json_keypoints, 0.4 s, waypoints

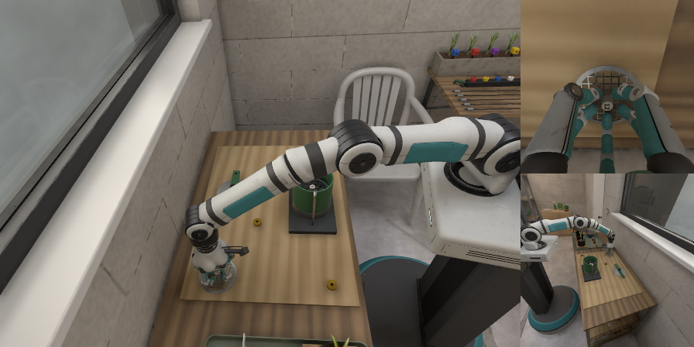R 718 299 32, 0 0 -100, 67 74 0, 33, tips 0 -25 147, 23 -8 147, 14 20 147, -15 20 146, -24 -7 147. Base. Camera 411 694 903, 23 -67 -70, -96 -27 -6
{"arm": {"points": [718.5, 299.4, 152.3, 700.2, 279.4, 32.4, 735.8, 318.9, 32.2], "thumb": [0.0, -24.8, 146.6], "index": [23.5, -7.9, 146.9], "middle": [14.4, 19.6, 146.8], "ring": [-14.7, 19.9, 146.1], "little": [-23.6, -7.4, 147.1]}, "base": [0.0, 0.0, 0.000]}

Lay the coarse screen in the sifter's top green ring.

{"arm": {"points": [718.5, 299.6, 149.7, 701.8, 281.4, 29.8, 734.3, 317.5, 29.7], "thumb": [0.0, -20.8, 146.6], "index": [19.5, -5.9, 146.9], "middle": [12.4, 16.6, 146.8], "ring": [-12.7, 17.9, 147.1], "little": [-19.6, -6.4, 147.1]}, "base": [0.0, -0.2, 0.000]}
